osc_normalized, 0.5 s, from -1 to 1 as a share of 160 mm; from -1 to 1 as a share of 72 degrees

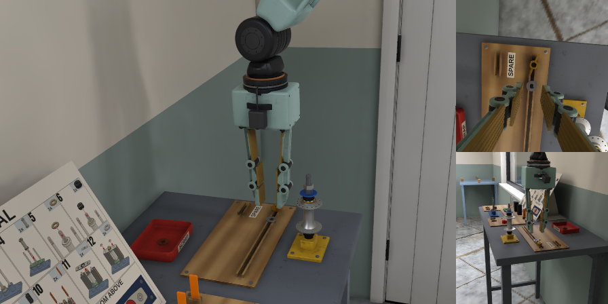R 863 -166 77, -1 0 -100, -100 6 1, 35. Camera 548 861 612, 34 -86 -37, -94 -35 -6

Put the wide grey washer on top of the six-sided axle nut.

[0.004, -0.001, -0.059, -0.002, 0.003, 0.034, 0.60]
